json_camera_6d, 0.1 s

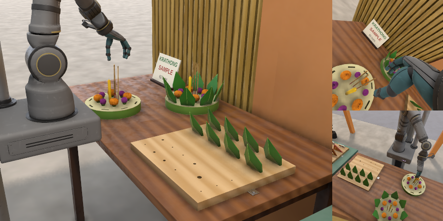R -191 -212 1384, 0 93 37, 82 -21 54, 56, tips 13 4 105, 18 72 105, 3 73 105. Base. Camera 507, 0 -93 -36
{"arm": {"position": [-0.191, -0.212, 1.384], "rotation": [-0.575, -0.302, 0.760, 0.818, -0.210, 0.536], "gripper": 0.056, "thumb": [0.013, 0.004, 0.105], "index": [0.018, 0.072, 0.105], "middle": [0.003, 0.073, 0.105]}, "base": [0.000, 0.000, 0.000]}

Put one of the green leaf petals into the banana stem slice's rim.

{"arm": {"position": [-0.128, -0.196, 1.358], "rotation": [-0.568, -0.302, 0.765, 0.822, -0.237, 0.517], "gripper": 0.035, "thumb": [0.013, 0.016, 0.105], "index": [0.018, 0.060, 0.105], "middle": [0.003, 0.061, 0.105]}, "base": [0.000, 0.000, 0.000]}
